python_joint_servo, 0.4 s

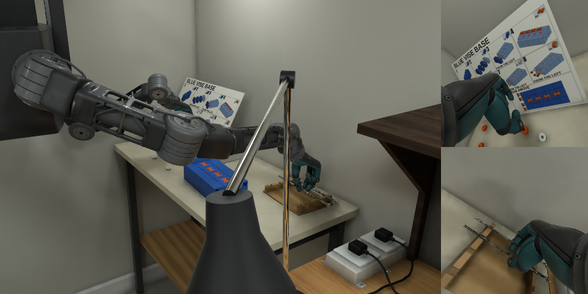R joints 62 33 -67 52 56 -46 19, 743 -304 39, 0 0 -100, 100 5 0, 14, tips 15 33 124, 24 61 125, 6 61 125, -10 40 66. L joints 22 21 -30 115 -7 -102 56, 537 198 120, 7 4 -100, -86 -50 -9, 14, tips 18 -27 106, 17 -68 107, 6 -43 75, -10 -40 66. Torso joints 428. Base. Camera -1 -1218 595, 42 84 -34, 90 -44 0
right.servo_j([1.089, 0.568, -1.174, 0.916, 0.977, -0.803, 0.337])
right.gripper.move(0.014)
right.move_thumb(0.015, 0.033, 0.124)
right.move_index(0.024, 0.061, 0.125)
right.move_middle(0.006, 0.061, 0.125)
right.move_ring(-0.010, 0.040, 0.066)
left.servo_j([0.384, 0.359, -0.523, 2.013, -0.130, -1.783, 0.986])
left.gripper.move(0.014)
left.move_thumb(0.018, -0.027, 0.106)
left.move_index(0.017, -0.068, 0.107)
left.move_middle(0.006, -0.043, 0.075)
left.move_ring(-0.010, -0.040, 0.066)
torso.move(0.428)
base.move(0.000, 0.000, 0.000)

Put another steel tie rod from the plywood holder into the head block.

right.servo_j([1.082, 0.557, -1.173, 0.897, 0.975, -0.790, 0.331])
right.move_thumb(0.015, 0.032, 0.125)
right.move_index(0.024, 0.061, 0.126)
right.move_middle(0.006, 0.062, 0.126)
right.move_ring(-0.010, 0.040, 0.067)
left.move_thumb(0.018, -0.026, 0.106)
left.move_middle(0.006, -0.043, 0.074)
